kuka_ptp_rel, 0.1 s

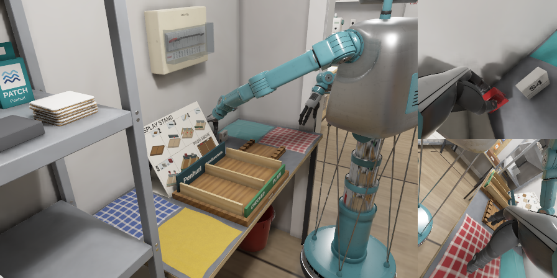R joints 33 17 -63 104 53 -68 -42, 310 46 133, 14 3 -99, -24 97 0, 96, tips 15 -12 123, 21 106 124, 4 106 125. L joints 55 43 -78 46 47 -32 52, 571 477 65, 0 1 -100, -90 -43 0, 15, tips 15 -30 125, 21 -59 126, 4 -61 125. Torso joints 442. Base. Camera -731 1231 742, 79 -45 -42, -51 -86 -4

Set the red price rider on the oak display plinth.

L: PTP_REL {A1 0.29, A2 3.04, A3 0.53, A4 6.21, A5 -1.80, A6 -3.07, A7 2.55}
L: GRIP(0.1)
